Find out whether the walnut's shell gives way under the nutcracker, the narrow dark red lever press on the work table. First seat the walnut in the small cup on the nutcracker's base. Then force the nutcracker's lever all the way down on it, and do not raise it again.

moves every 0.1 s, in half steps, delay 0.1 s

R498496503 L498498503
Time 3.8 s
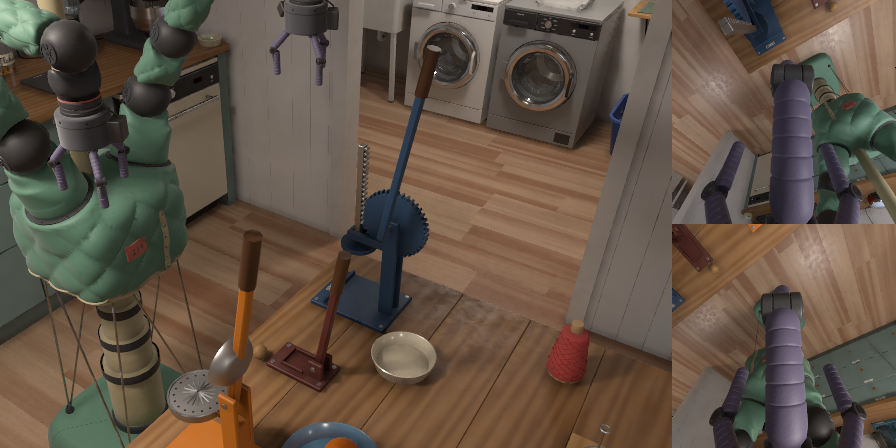C533 R403640479500600500447500415102e329576526 L486617559500600500447500415102e428581620

L494506495
L487518480498502499500
L477536463498506499500
R499498502 L469552447496506499494
L463568433496508499500
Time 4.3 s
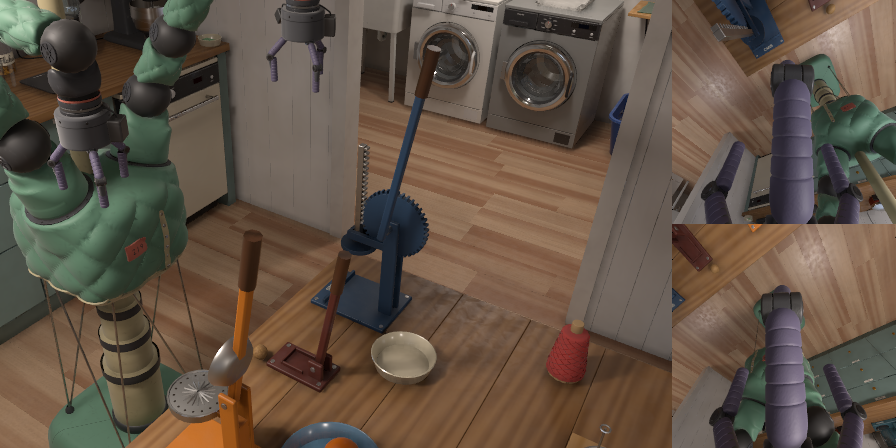C533 R403640479500600500447500415102e329576526 L483622554500600499445500416102e427581619

L457582423496508499489
L454592418496508499500
L453598415494508498487
L452600417494508498500
L454602418494508498494
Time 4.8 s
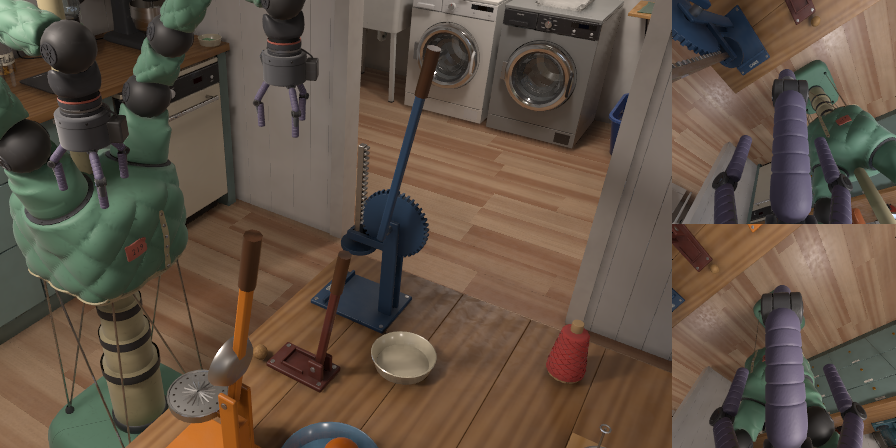C533 R403640479500600500447500415102e329576526 L474642536501600496440498420083e426582613

L456606422494508498500
L458610426494508498494
L461614431496508499500
L465616436496508499494
L469622442496508499500
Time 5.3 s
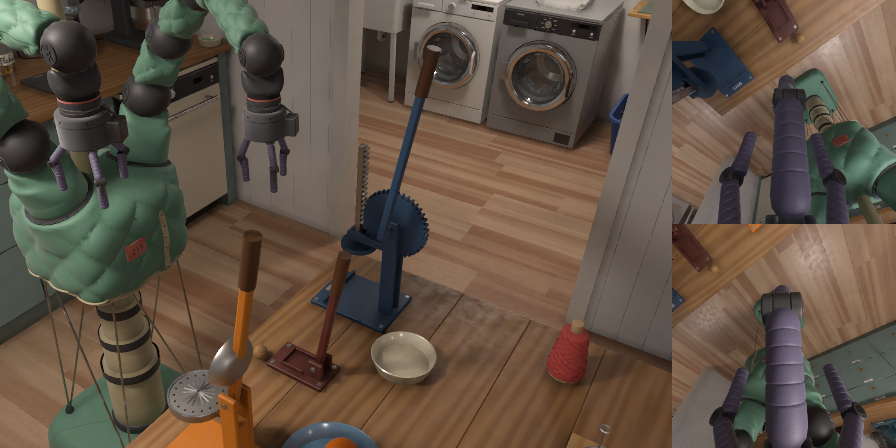C533 R403640479500600500447500415102e329576526 L467663522502600494436496423069e427587604

L474624448494508498494
L479628454494508498500
L485630459494508498500
L489632464494508498500
L491634468494508498500
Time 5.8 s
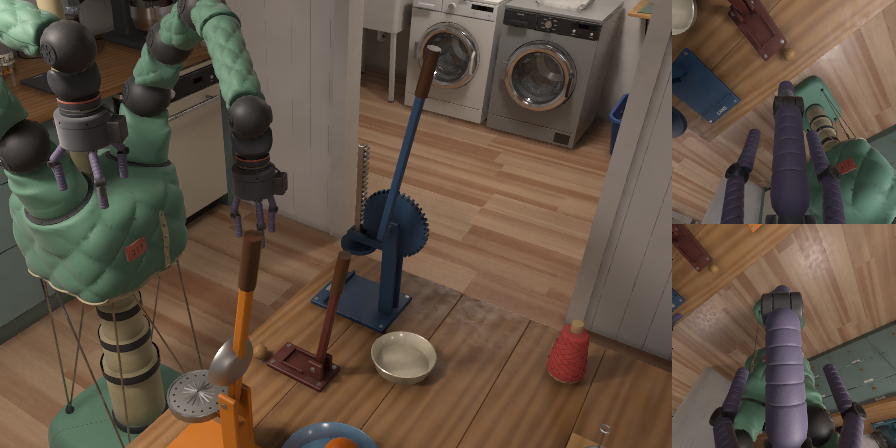C533 R403640479500600500447500415102e329576526 L463689512502600491432495427063e430596593

L493634470494508498500
L495636474495508496500
L498636476495508496500
L498634479494508498500
L500624483
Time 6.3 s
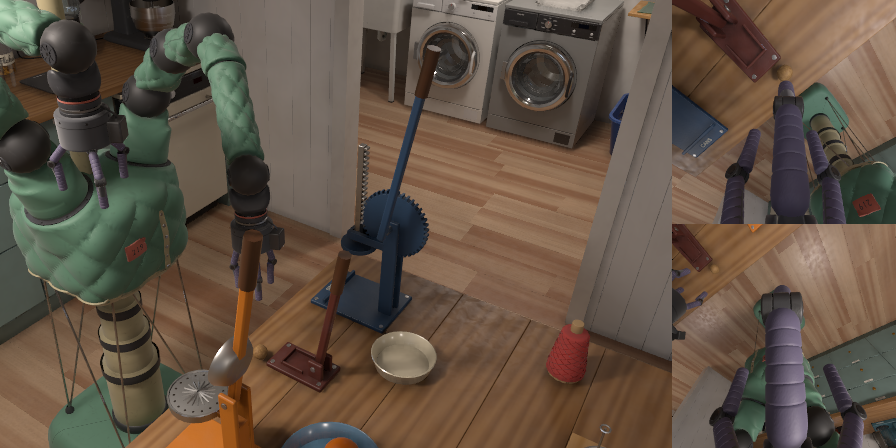C533 R403640479500600500447500415102e329576526 L462716506503599488428494431063e434609584

L501608486496504499500
L503586490
L500564493
L501540496
L500520500
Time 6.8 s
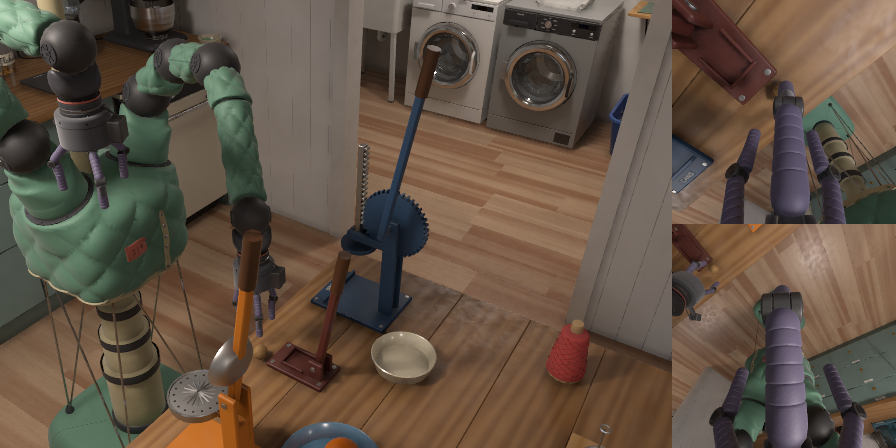C533 R403640479500600500447500415102e329576526 L463734504503599487427493432063e437621578

hold
L500500503
hold
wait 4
L498494506
hold
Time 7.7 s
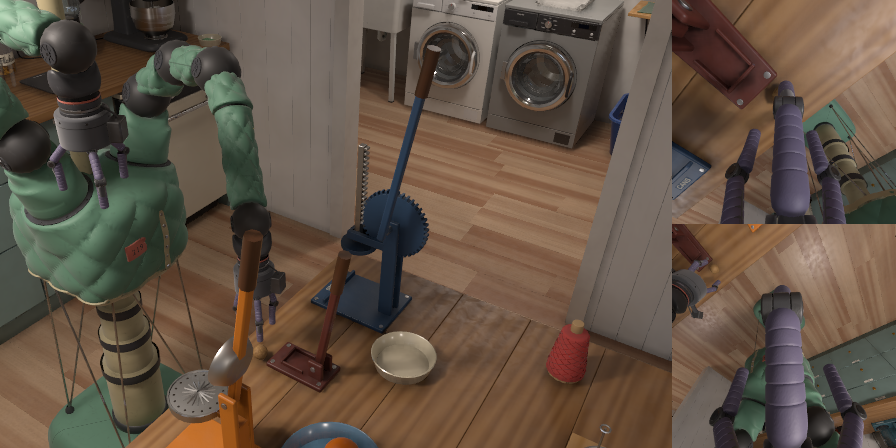C533 R403640479500600500447500415102e329576526 L463735504503599486427493432063e437621578

hold
L499494504
hold
hold
hold
L500510500
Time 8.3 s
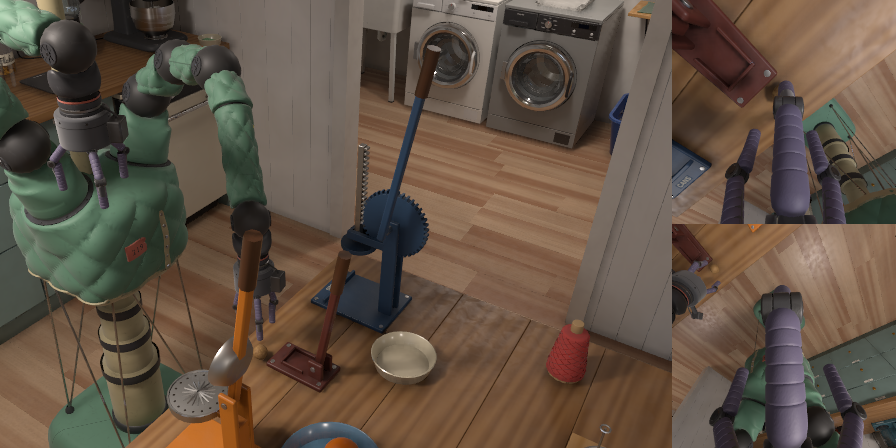C533 R403640479500600500447500415102e329576526 L463735504503599486427493432063e437621578

L500524497500500500496
L500542493
L500552490500500500492
L500554490
L499548492
